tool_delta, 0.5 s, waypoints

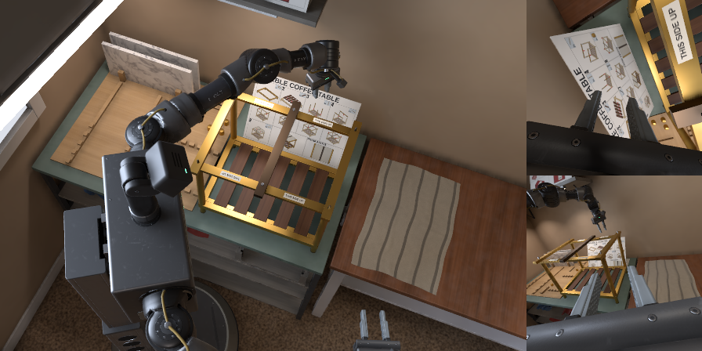R 364 1366 353, 2 14 99, 100 1 -2, 40. L 286 1468 1173, 9 99 7, -86 11 -50, 38. Base. Camera 1849, 5 87 49, 100 -5 0

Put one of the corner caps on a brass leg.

R500500500 L348590565493510447500 B500500500
